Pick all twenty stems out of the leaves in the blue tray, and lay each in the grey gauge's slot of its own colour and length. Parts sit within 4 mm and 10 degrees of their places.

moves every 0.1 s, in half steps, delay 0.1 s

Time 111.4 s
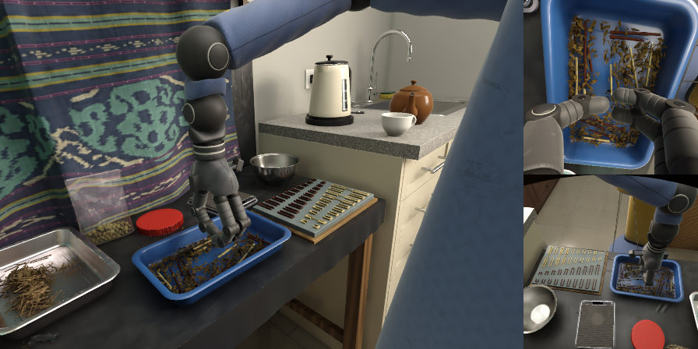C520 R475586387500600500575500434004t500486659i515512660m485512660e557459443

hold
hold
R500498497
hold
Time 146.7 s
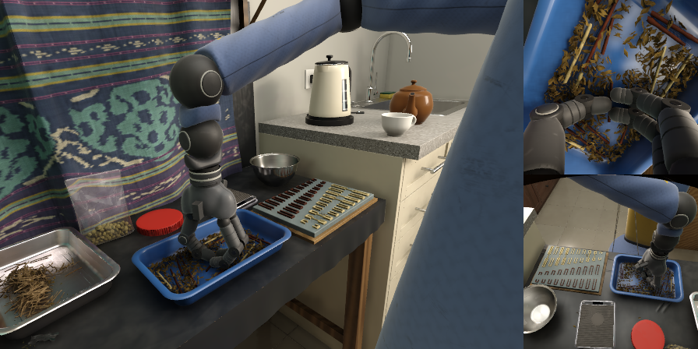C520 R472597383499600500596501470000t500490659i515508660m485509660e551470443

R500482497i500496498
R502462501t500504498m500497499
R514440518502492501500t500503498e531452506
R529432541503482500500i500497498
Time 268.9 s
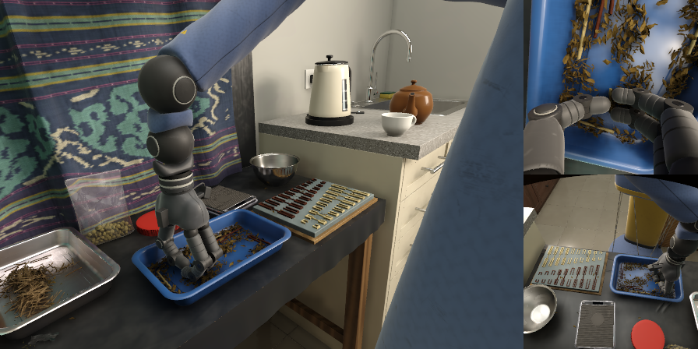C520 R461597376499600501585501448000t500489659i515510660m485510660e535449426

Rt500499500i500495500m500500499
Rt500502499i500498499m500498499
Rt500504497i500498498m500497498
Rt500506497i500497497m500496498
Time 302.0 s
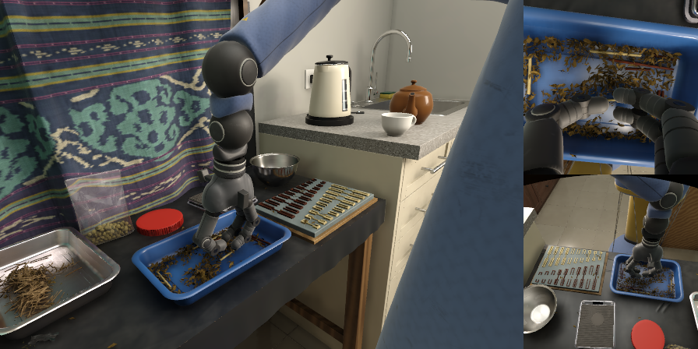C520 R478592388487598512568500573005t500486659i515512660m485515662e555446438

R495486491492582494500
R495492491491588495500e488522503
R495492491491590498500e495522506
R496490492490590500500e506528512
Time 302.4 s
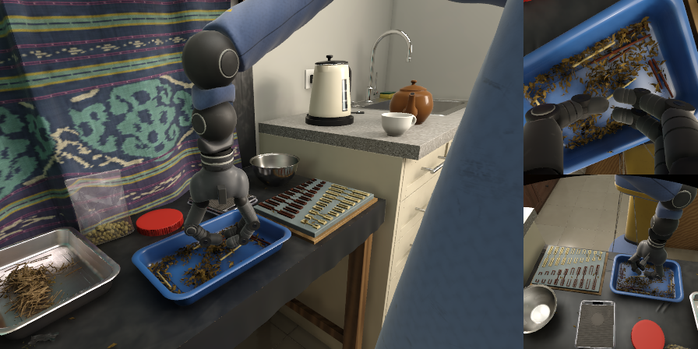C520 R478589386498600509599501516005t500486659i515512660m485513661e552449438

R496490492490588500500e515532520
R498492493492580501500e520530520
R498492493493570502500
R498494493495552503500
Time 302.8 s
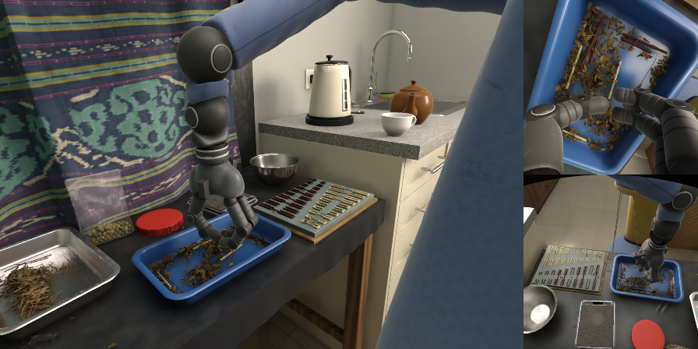C520 R477587385501600503592500462005t500486659i515512660m485513661e554454441

R497496495498534503500
R500498497499516502500
hold
hold
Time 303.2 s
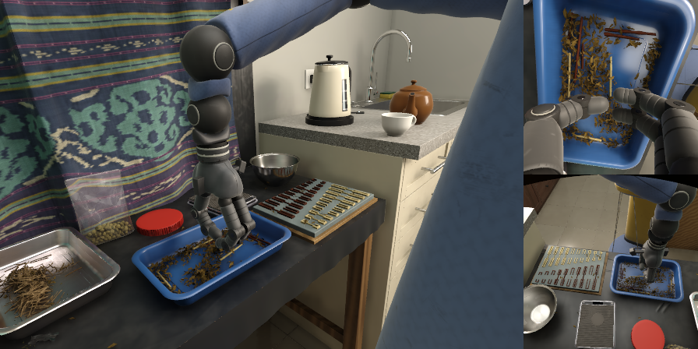C520 R477587384499600500578501437004t500486659i515512660m485513661e557457443

hold
hold
hold
hold
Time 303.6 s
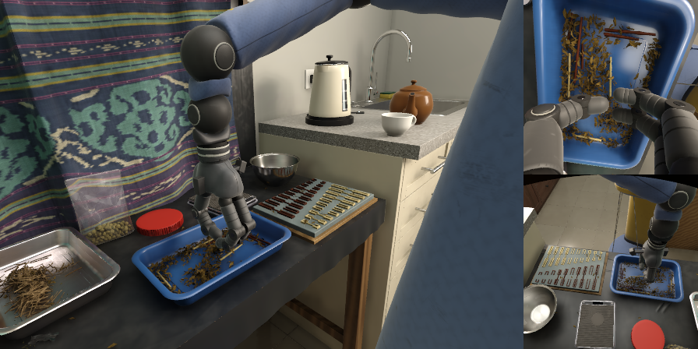C520 R477587384499600500578501438004t500486659i515512660m485513661e557458443

hold
hold
hold
hold
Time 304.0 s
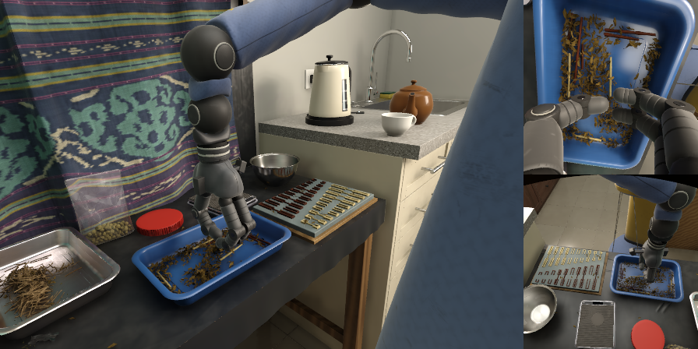C520 R477587384499600500578501438004t500486659i515512660m485513661e557457443

hold
hold
hold
hold
hold
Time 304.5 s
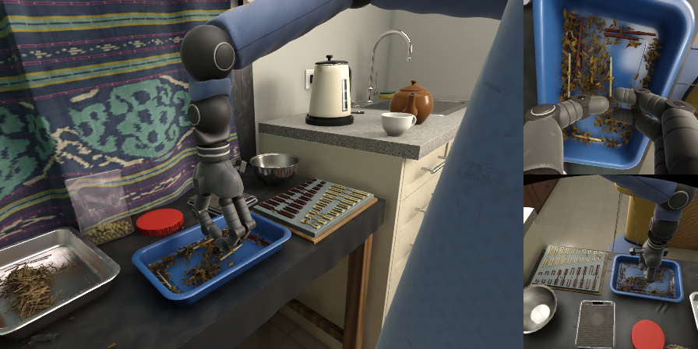C520 R477587384499600500578501438004t500486659i515512660m485513661e557457443

hold
hold
hold
hold
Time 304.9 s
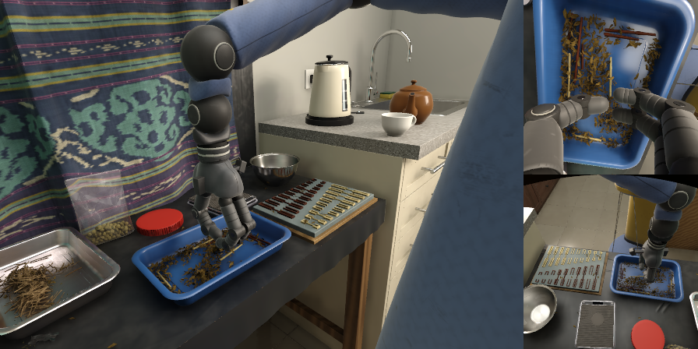C520 R477587384499600500578501438004t500486659i515512660m485513661e557457443

hold
hold
hold
R502508504501498498500
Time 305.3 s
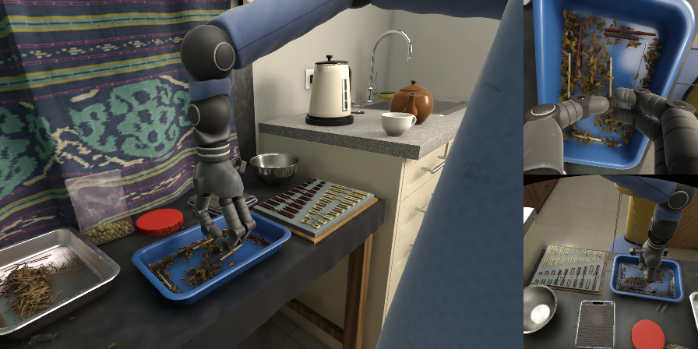C520 R477587384499600500578501438004t500486659i515512660m485513661e557457443

R505520509501494498500
R507538511500494500500
R505546509500496500500
R503538505
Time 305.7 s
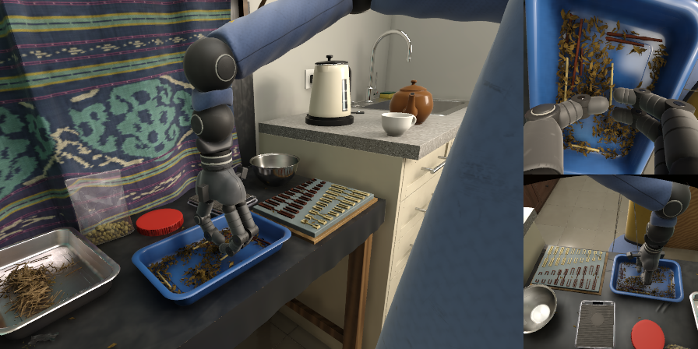C520 R478593387500600500580500440004t500486659i515512660m485513661e557460444

R500522500502498501500
R501510496
R501504496
hold
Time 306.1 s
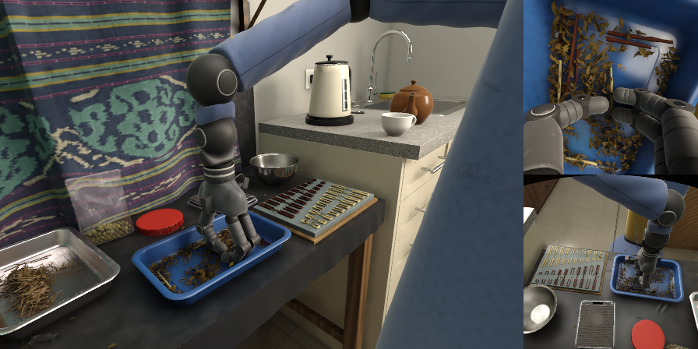C520 R479597387500600501581501441004t500486659i515512660m485513661e557465445

R498500499
Rt500505500i500495500m500495500
hold
Ri500495500m500495500
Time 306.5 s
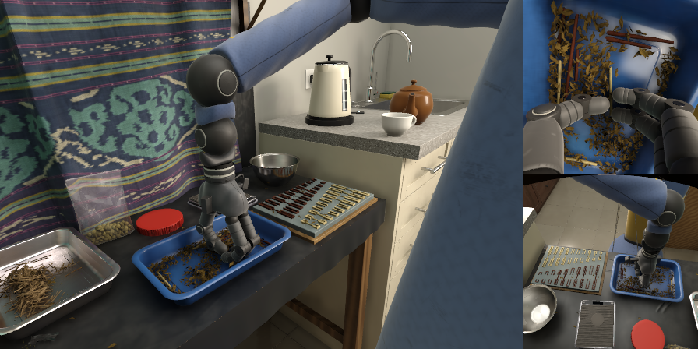C520 R479597387499600501581501441000t500488659i515510660m485511660e557465445

Rt500501500i500495500m500495500
Ri500499499m500499499
Rt500503498i500497498m500498498
Rt500505497i500496498m500496498
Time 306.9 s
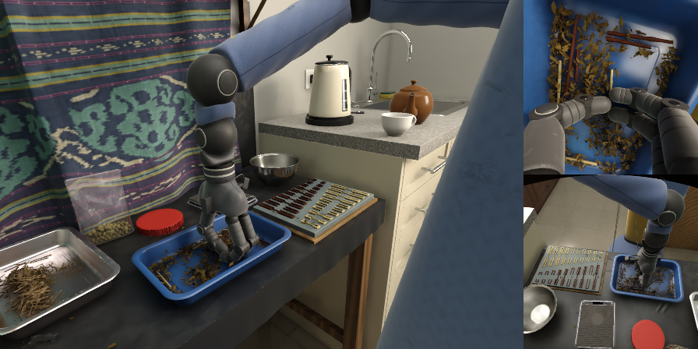C520 R479597387499600501581501441000t500489659i515508661m485508660e557465445

Ri500496498m500496498
hold
hold
R500496497
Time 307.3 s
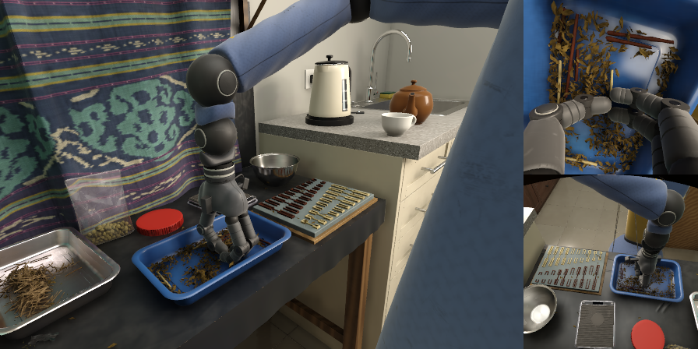C520 R478597387499600501581501441000t500489659i515508660m485508660e557465445

R500482497m500497498
R503464500500498500500t500504498i500497498e511470499
R517442508500490500500e530452503
R536432518498478499500i500497499m500498499
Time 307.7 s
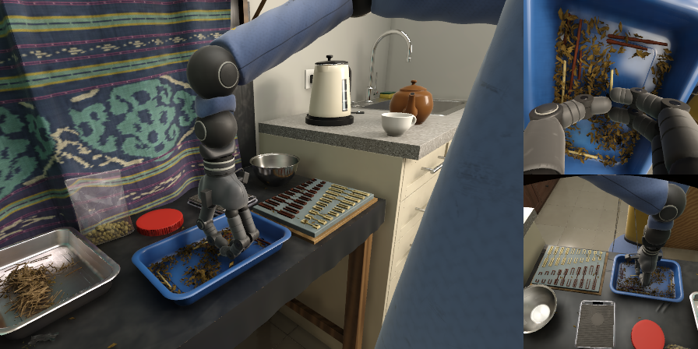C520 R479593387499600501582501442000t500489659i515508660m485508660e558462444

R569446539497458500500t500503499
R595466557496440502500
R609480565494432501500i500498499e637474536
R609486565496430499500e633476528
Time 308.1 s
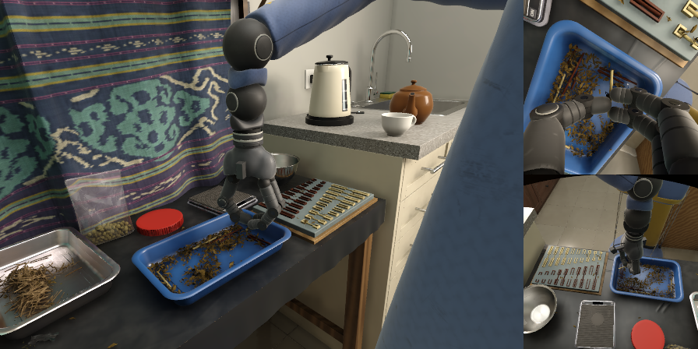C520 R495583397498600499596501473000t500489659i515508661m485508660e576452449

R609492562496430499500e632482523
R610496564494430498500e627488516
R610504564495430496500e618494512
R606510563495430496500e607498506
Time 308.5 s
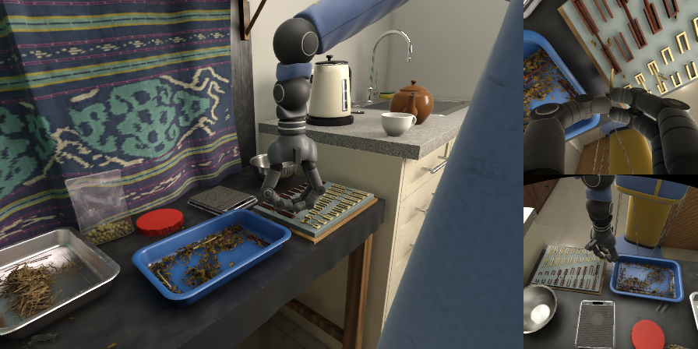C520 R519582411500600494597501524000t500489659i515508661m485508660e604448454

R599512558495434496500e598500501
R589510552497442498500e584500497
R567508538500456497500
R544506525500470497500
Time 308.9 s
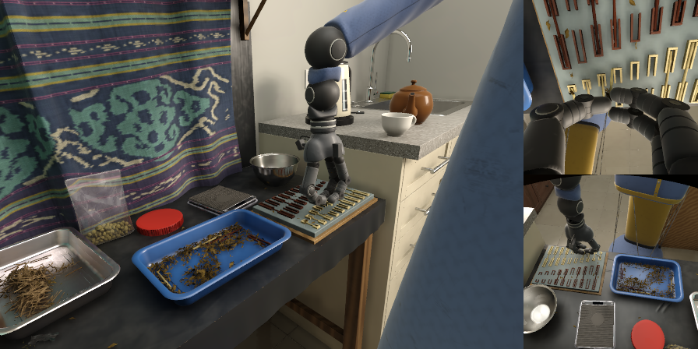C520 R539585423504600492577502564000t500489659i515508661m485508660e625447454

R520502510
R506498502501496498500
hold
hold
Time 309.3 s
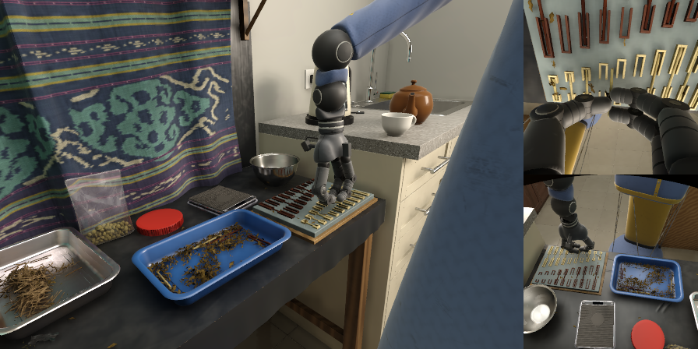C520 R543585426506600493571501571000t500489659i515508661m485508660e630447454

hold
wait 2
R503500502
R508506509
R509516512
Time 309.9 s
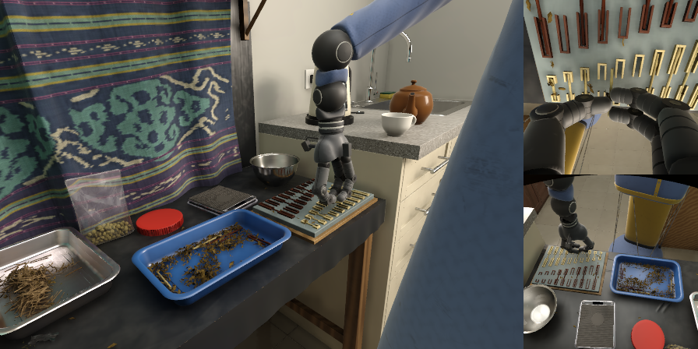C520 R544586426506600493571501571000t500489659i515508661m485508660e630447454

R505522509501500498500
R501518506
R498510503
R496502502
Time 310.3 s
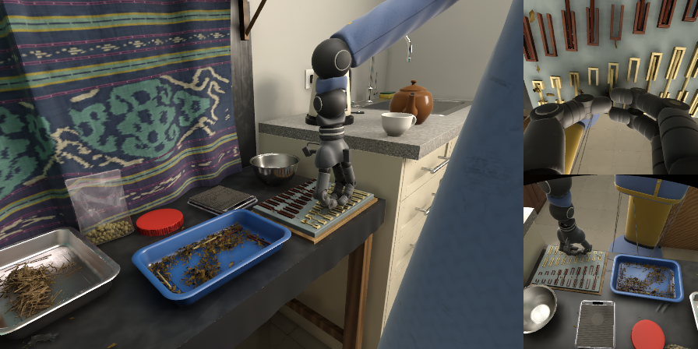C520 R545590428507600493571500571000t500489659i515508661m485508660e630450455

R497498500
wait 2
Rt500501499i500499499m500499499
Rt500499500i500499500m500499500
Rt500498500i500502500m500502500
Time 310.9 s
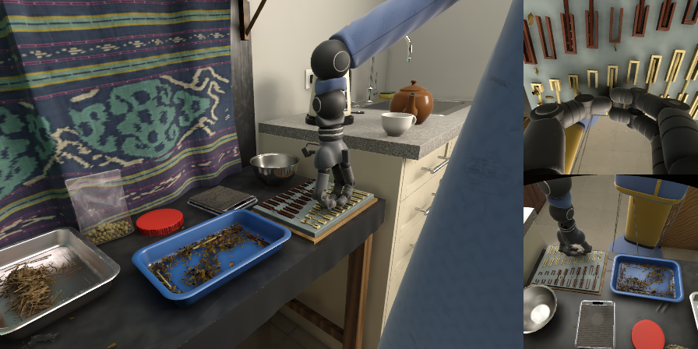C520 R544590429507600493571500571000t500489659i515508661m485508660e630450455

Rt500497500i500503500m500503500
Rt500497500i500505500m500505500
Rm500503500
hold
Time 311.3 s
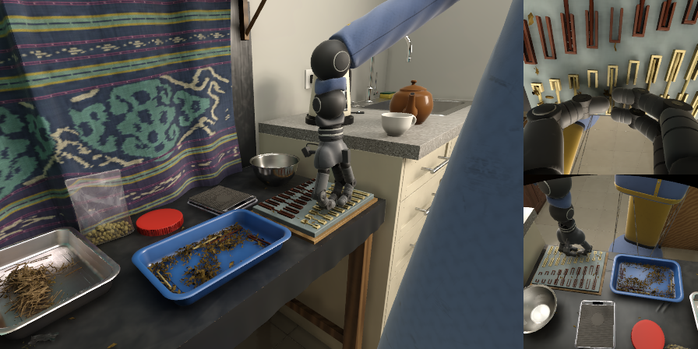C520 R544590429507600493571500571003t500486659i515512661m485512660e630450455

Rt500500499i500501499
Ri500500499
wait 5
R495482496500502500500
R486468492502506501500
R458466472503520502500e474484497
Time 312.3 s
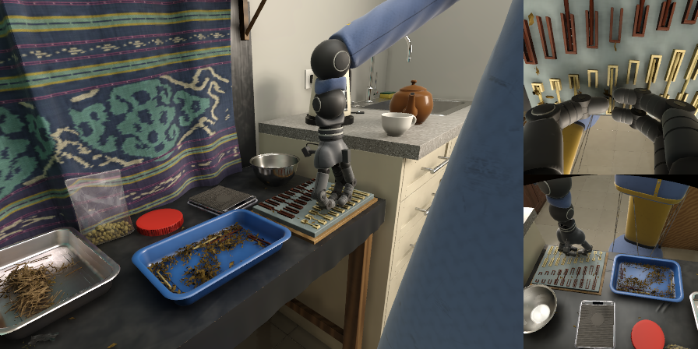C520 R544589429506600493571500570004t500486658i515513660m485512661e630450455

R427476450505536504500e440492501
R403482436506548505500e412498502
R394486432508554503500e398504501
R392486430509556505500e387504495
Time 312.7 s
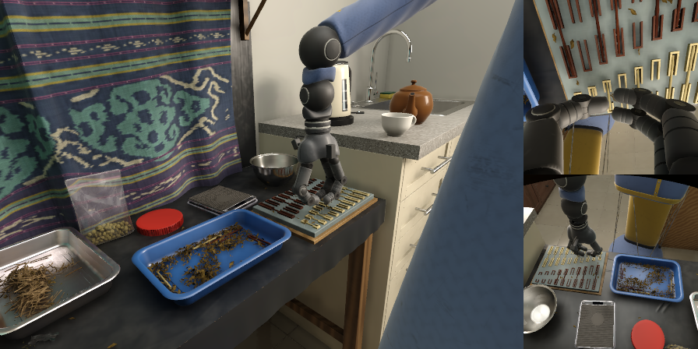C520 R534584422503600495583500556004t500486658i515513660m485512661e618447455

R392488430509556505500e377504488
R392490430509556505500e372502481
R390494429509556502500e367504475
R390496429509556502500e362510465
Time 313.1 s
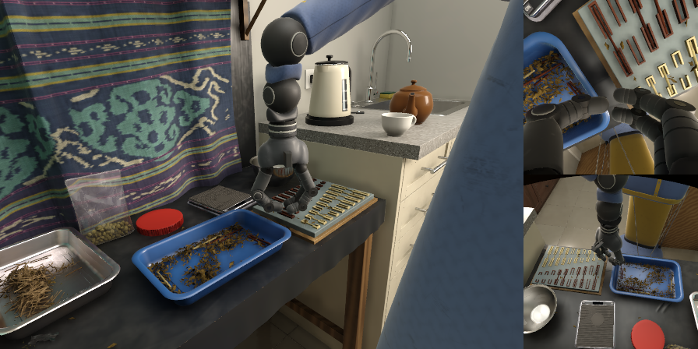C520 R508582407500600502599500514004t500486658i515513660m485512661e591446452

R390498429510556500500e359512456
R390502429510556500500e358518447
R390506429508556499500e362522440
R390508429510556497500
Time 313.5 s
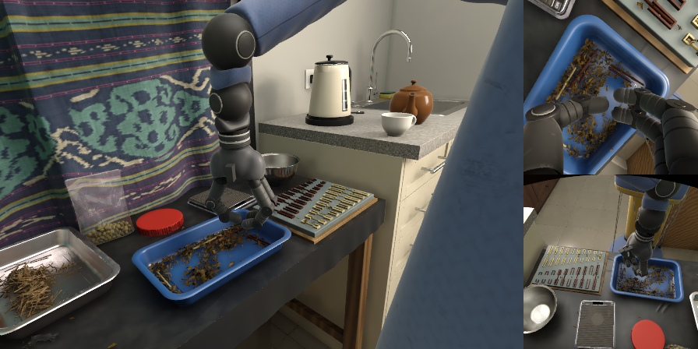C520 R485582392502600508596500473004t500486658i515513660m485512661e561448442

R392510430510554497500e368524422
R397510434510550497500e378498409
R409508441507546498500e395492410
R432504454504534498500e424486425
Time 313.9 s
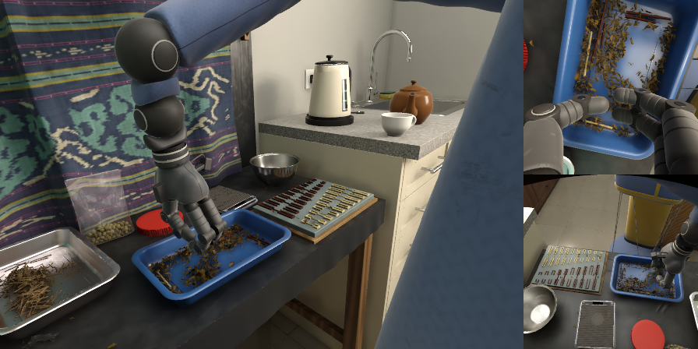C520 R462585378509599512579500438004t500486658i515513660m485512661e532451425

R457504471503522500500e452484445
R480498490503512500500e476484469
R495498496
hold
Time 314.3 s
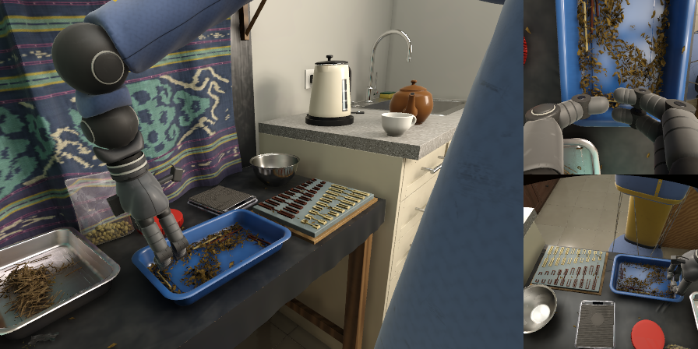C520 R452585371513598512566501424004t500486658i515513660m485512661e520447412

hold
hold
hold
hold
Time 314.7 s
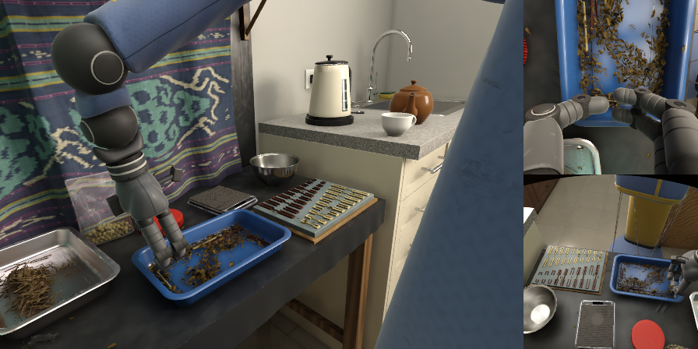C520 R452586371513598512565501424004t500486658i515513660m485512661e520447412

R503498500
hold
hold
hold
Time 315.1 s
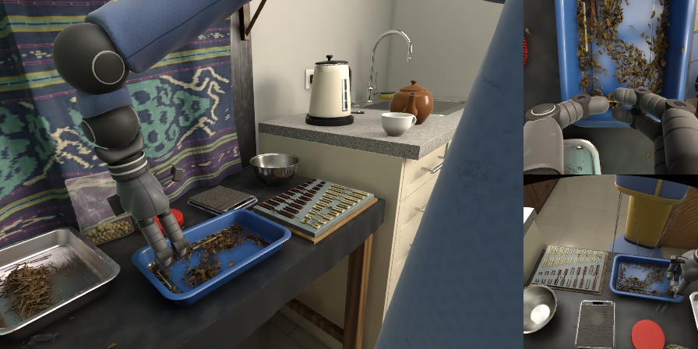C520 R452586372513598512566501424004t500486658i515513660m485512661e520447412

hold
hold
hold
hold
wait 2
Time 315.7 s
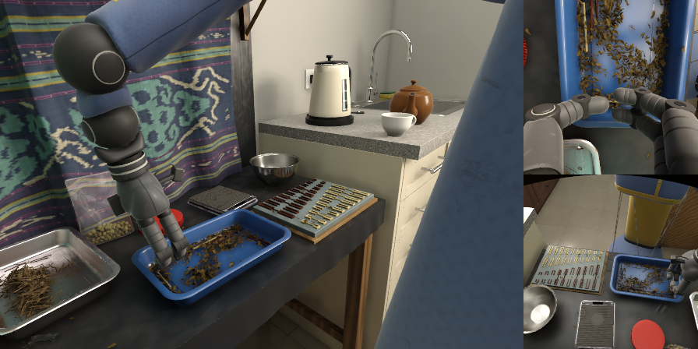C520 R452586372513598512566501424004t500486658i515513660m485512661e520447412

hold
hold
hold
hold
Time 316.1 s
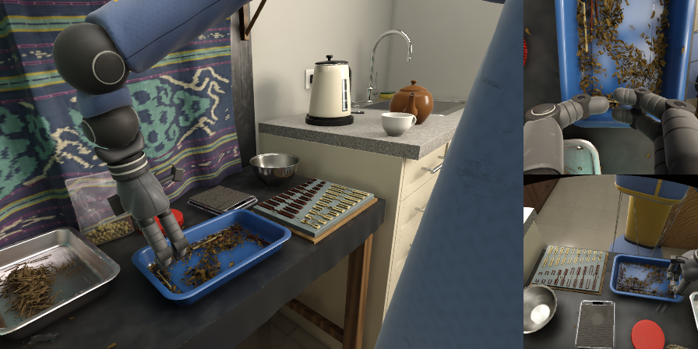C520 R452586372513598512566501424004t500486658i515513660m485512661e520447412

hold
hold
hold
R501508498499500502500
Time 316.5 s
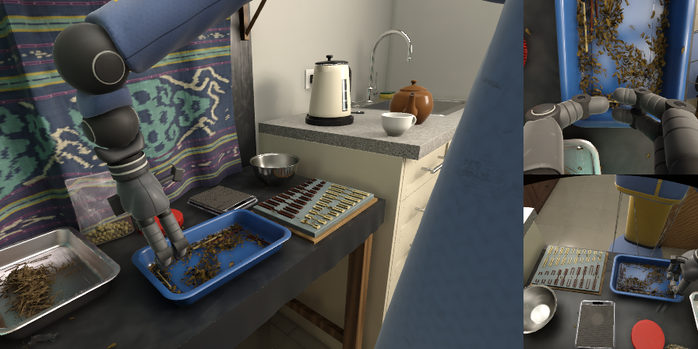C520 R452586372513598512566501424004t500486658i515513660m485512661e520447412

R501520498
R503534500
R501540498
R501534498
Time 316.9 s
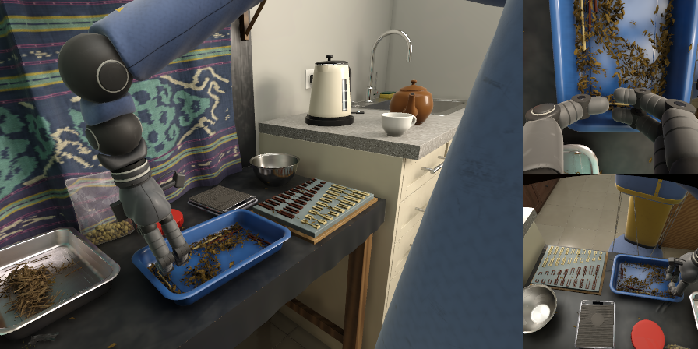C520 R452590372513599512565501424004t500486658i515513660m485512661e520451413

R501522498499500502500
R501512498
R500506500
hold
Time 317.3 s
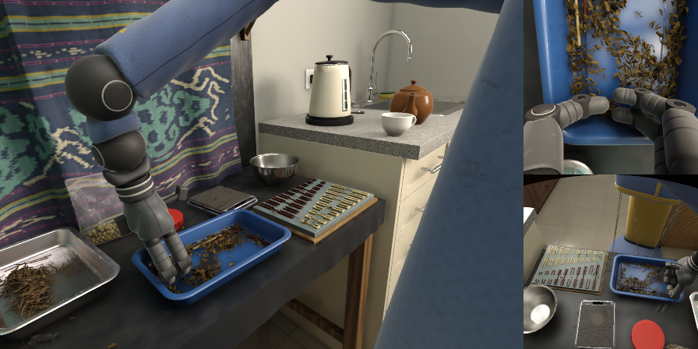C520 R452596372512599511565500424004t500486658i515513660m485512660e519455414

R502500501
R506500505
R513500510
R520500516m500501501
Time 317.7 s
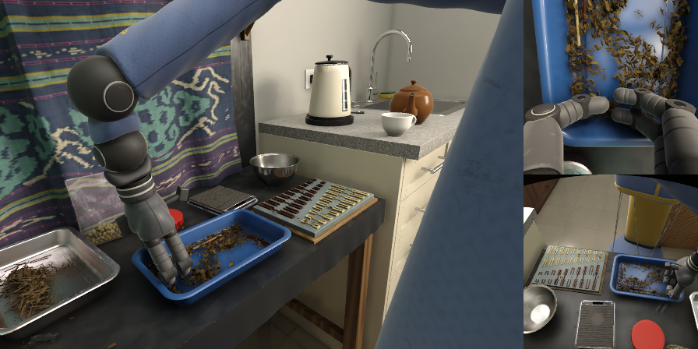C520 R452596372512599511565500424004t500486658i515513660m485512659e520455415

R528500522m500502501
R531500525e524494521
R531498525e524490519
R531498525m500503502
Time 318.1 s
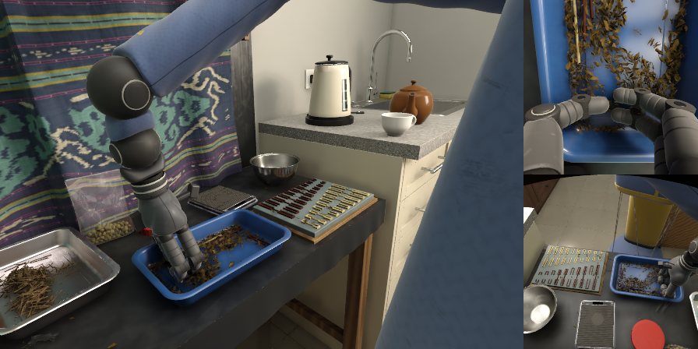C520 R457596376512599511565500424004t500486658i515513660m485511659e524454419

R530498523
R524500519m500502502
R514500511
R501500498
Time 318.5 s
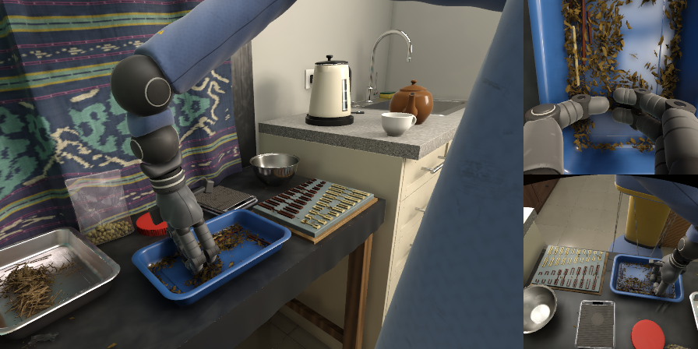C520 R463596381512599511565501424004t500486658i515513660m485513659e529452423

R490500490
R489500489m500501502
R492496491
R497480495500502500500m500501502
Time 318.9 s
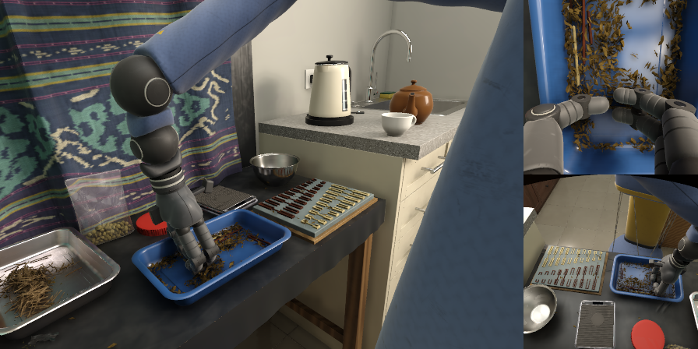C520 R462596381512599511565500424004t500486658i515513660m485513660e528453422

R498464499500510500500
R496464502499540504500m500499499
R493474502497572508500e531522535
R492484504495592509500e540540547
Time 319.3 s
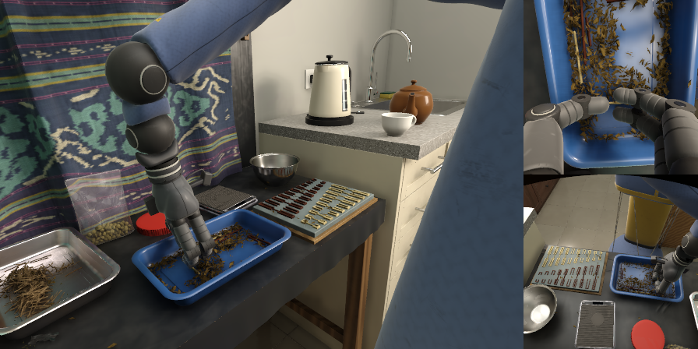C520 R462590380512599509555501417005t500486658i515513660m485514662e531451424

R489488504497600510500m500499499e543546549
R490490503499602512500e541548545
R492490501501600511500e539540538
R493490499503596510500e531540532
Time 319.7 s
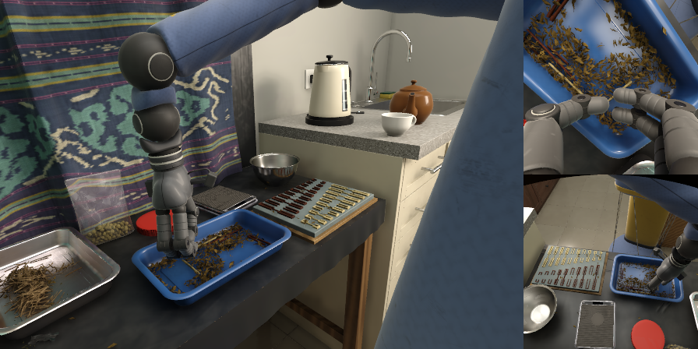C520 R459588382507600499488500401004t500486658i515513660m485513660e539459433

R490490500503590510500e523532523
R493492499502570507500e511506509
R496496499503546502500e499478494
R498496499503524502500
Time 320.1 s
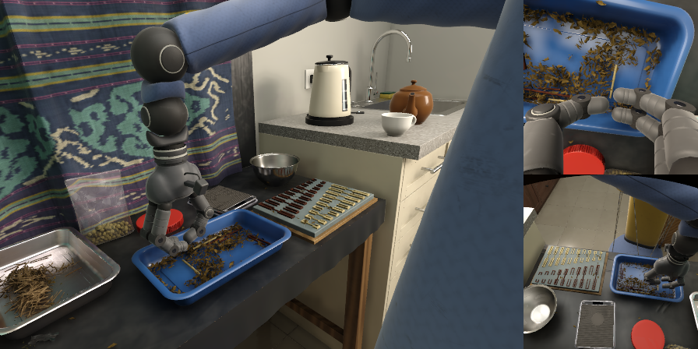C520 R458587382500600499432499427004t500486658i515513660m485513660e544464437

Re500490497
hold
R498498499
hold
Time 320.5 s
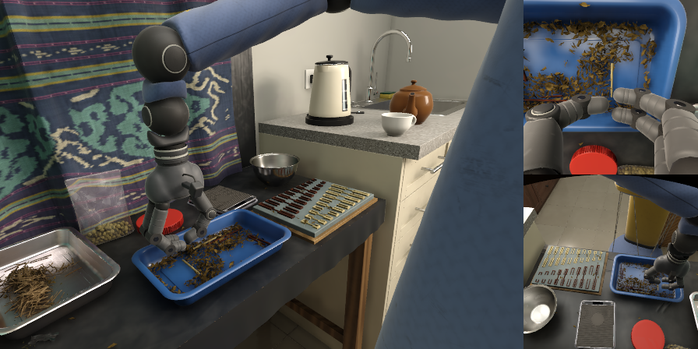C520 R458586382499600500424499435004t500486658i515513660m485513660e543460436

hold
hold
R498498496
hold
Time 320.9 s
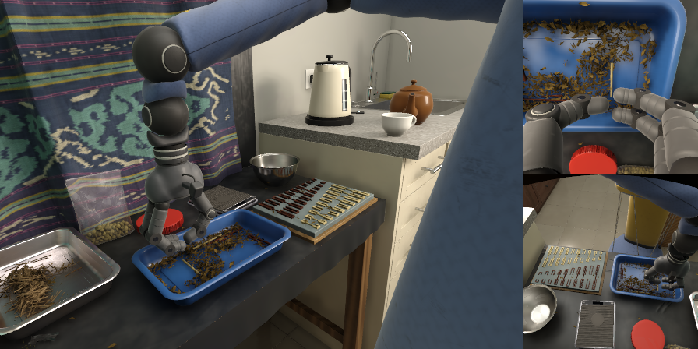C520 R458586382499600500425499434004t500486658i515513660m485513660e543460436

hold
R498498499
hold
hold
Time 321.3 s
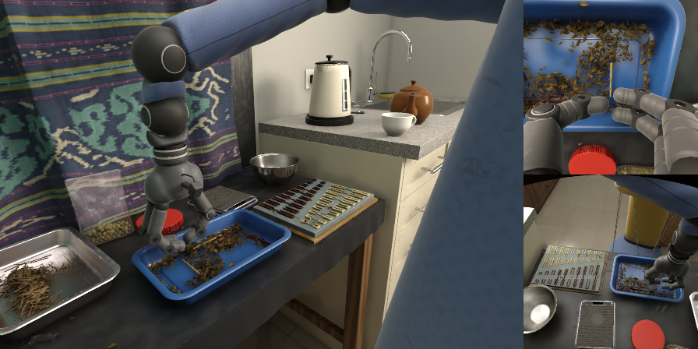C520 R457586382499600500425499434004t500486658i515513660m485513660e543460436

hold
hold
hold
hold
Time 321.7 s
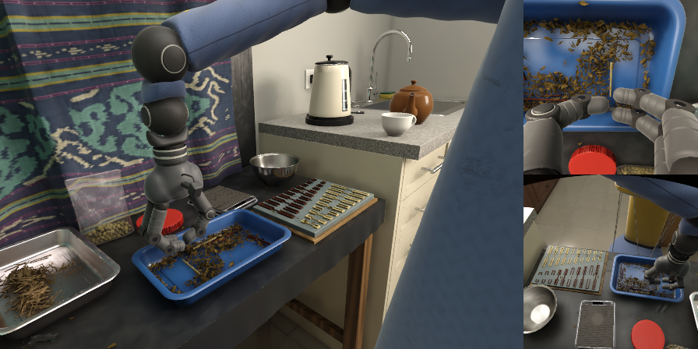C520 R457586382499600500425499434004t500486658i515513660m485513660e543460436

hold
hold
hold
hold
hold
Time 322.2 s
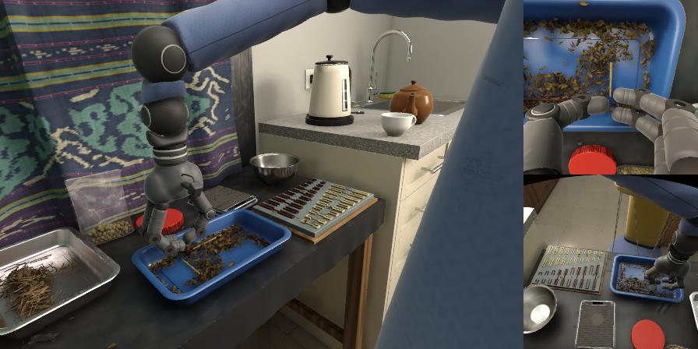C520 R457586382499600500425499434004t500486658i515513660m485513660e543460436

hold
hold
hold
hold
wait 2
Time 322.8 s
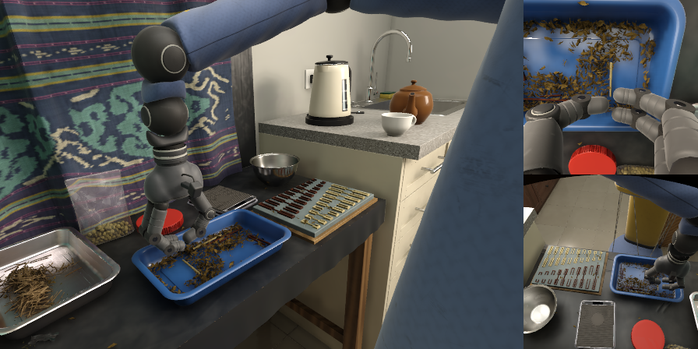C520 R457586382499600500425499434004t500486658i515513660m485513660e543460436

hold
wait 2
R501500496
R505510491501498498500
R508522486501496498500
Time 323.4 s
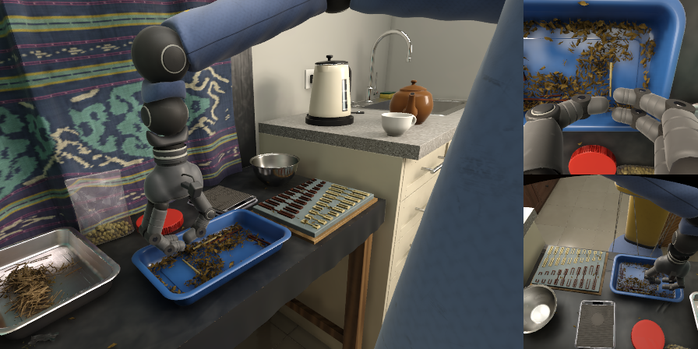C520 R457586382499600500425499434004t500486658i515513660m485513660e543461436

R510536485500494497500
R510546487
R505538491500498500500
R501522496
